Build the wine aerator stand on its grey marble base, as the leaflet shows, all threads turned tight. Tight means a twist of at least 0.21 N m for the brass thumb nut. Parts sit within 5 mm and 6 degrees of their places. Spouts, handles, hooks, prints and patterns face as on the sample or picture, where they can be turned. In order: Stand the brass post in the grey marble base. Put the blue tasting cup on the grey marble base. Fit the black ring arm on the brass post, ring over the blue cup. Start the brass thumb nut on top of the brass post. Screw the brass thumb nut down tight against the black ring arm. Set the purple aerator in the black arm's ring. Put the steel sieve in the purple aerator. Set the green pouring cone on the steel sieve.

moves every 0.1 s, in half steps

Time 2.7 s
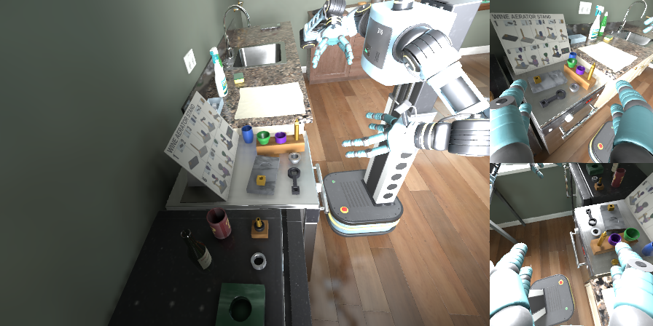C542 R571584479483565426404506528112t519434631i519566631m481566631r481434631e571589583 L562597376437536569570489570112t519566631i519434631m481434631r481566631e651610382

R503500504 L503498504
R504496502 L504494502
R504484502e500486500 L502484501e500486500
R502468501e500470500 L502468501e500468500
R501452503e500454500 L501452503e500452500
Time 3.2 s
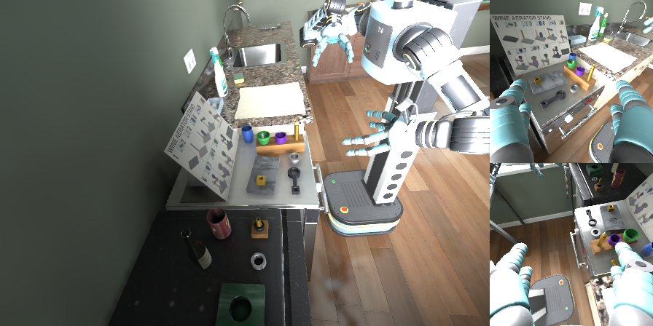C542 R571582479483565426404506528112t519434631i519566631m481566631r481434631e571587583 L562595375437536569570489570112t519566631i519434631m481434631r481566631e651607381

R503440504e496444498 L503440504e499446497
R503438504e495442496 L503436504e497446496
R504442502e497444496 L504440502e499448497
R502446501e498448499 L502446501e498448499
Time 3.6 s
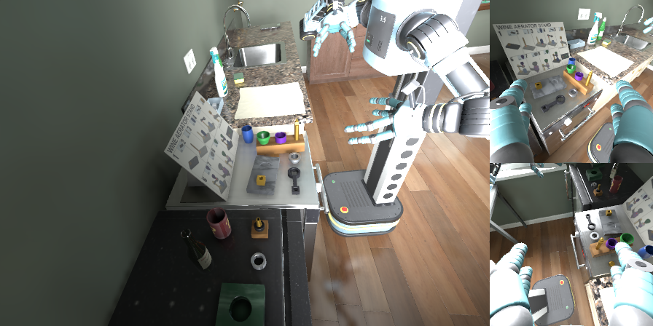C542 R571572479483565426404506528112t519434631i519566631m481566631r481434631e570577583 L562585376437536569570489570112t519566631i519434631m481434631r481566631e651598381

R502446501e500448500 L502446501e498448499
R503446504e500448500 L503446504e500448500
R503448504e502450501 L503448504e500448500
R503448504e500448500 L503446504e500448500
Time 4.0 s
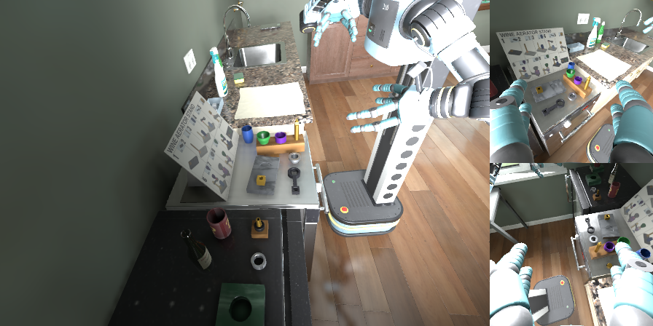C542 R571563479483565426404506528112t519434631i519566631m481566631r481434631e570568583 L562576376437536569570489570112t519566631i519434631m481434631r481566631e651589381

R503448504e500448500 L503446504e500448500
R501450503e500450500 L504448502e500448500
R501454503e504454502 L502454501e501450503
R504466502e505462504 L502466501e503458504
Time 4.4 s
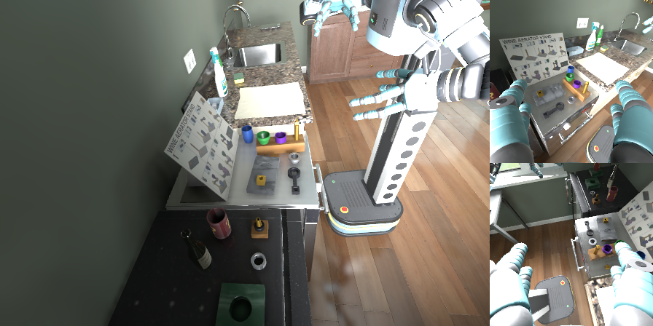C542 R571555479483566426404506528112t519434631i519566631m481566631r481434631e570560583 L562568376437536569570489570112t519566631i519434631m481434631r481566631e651580381

hold
L503492504
hold
R501498503
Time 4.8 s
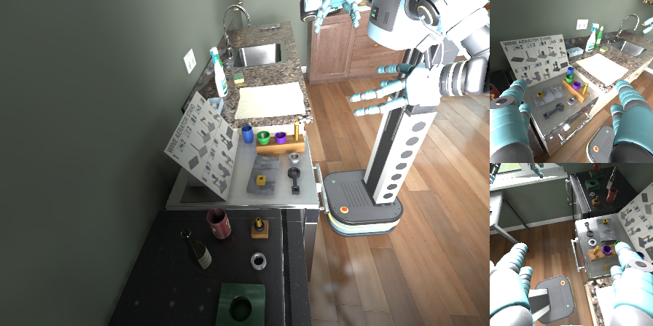C542 R571552479483565426404506528112t519434631i519566631m481566631r481434631e571557583 L562565376437536569570489570112t519566631i519434631m481434631r481566631e651577381

hold
hold
hold
B501502500
B502508500
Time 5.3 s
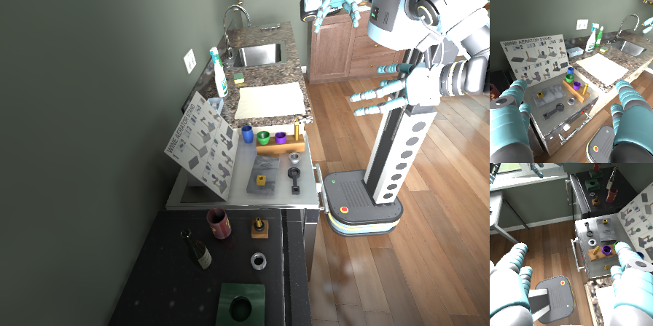C542 R571552479483565426404506528112t519434631i519566631m481566631r481434631e571557583 L562565376437536569570489570112t519566631i519434631m481434631r481566631e651577381

B504516500
B506523500
B509530500
B511537500
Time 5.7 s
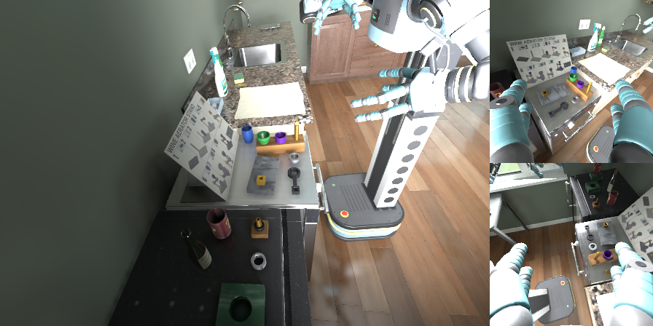C542 R569552470483565426404506528112t519434631i519566631m481566631r481434631e568557574 L560564367437536569570489570112t519566631i519434631m481434631r481566631e648577372

B512544500
B513548500
B515552500
B516556500
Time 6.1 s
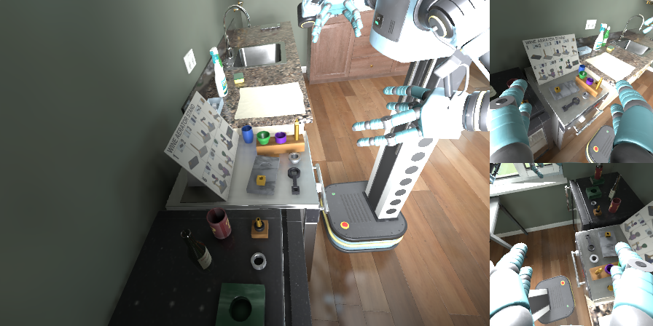C542 R562552449483565426404506528112t519434631i519566631m481566631r481434631e562557553 L554565346437536569570489570112t519566631i519434631m481434631r481566631e642577351

B516559500
B516560500
B517560500
B517559500
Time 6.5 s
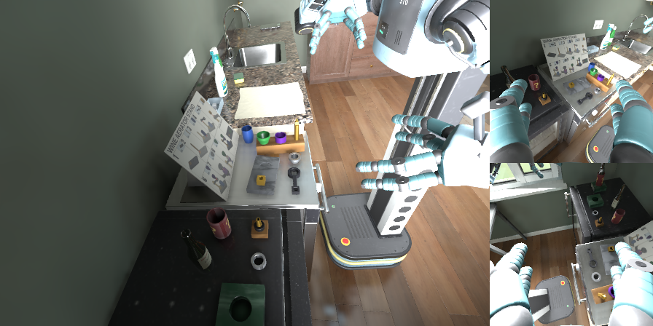C542 R555552423483566426404506528112t519434631i519566631m481566631r481434631e554557527 L546565319437536569570489570112t519566631i519434631m481434631r481566631e634577325

B516557500
B515554500
B514551500
B513547500
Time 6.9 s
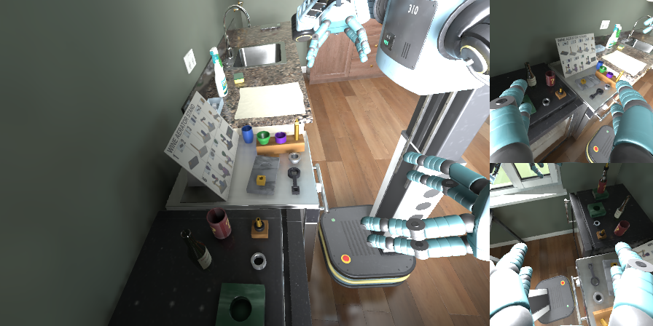C542 R547552399483566426404506528112t519434631i519566631m481566631r481434631e547557504 L539565295437536569570489570112t519566631i519434631m481434631r481566631e628577302

B512541499
B510535499
B508528500
B506521500
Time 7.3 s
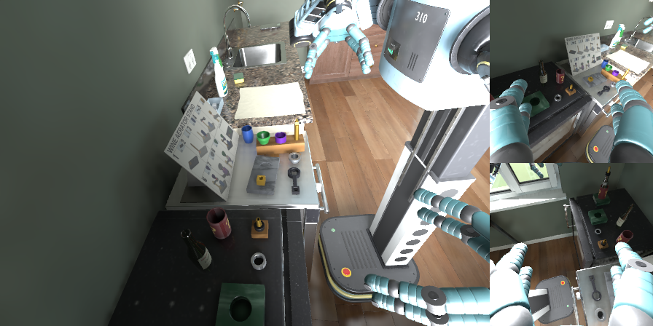C542 R543552384483566427404506528112t519434631i519566631m481566631r481434631e543557488 L534565281437536569570488570112t519566631i519434631m481434631r481566631e623577286

B504513500
B501506500
hold
hold
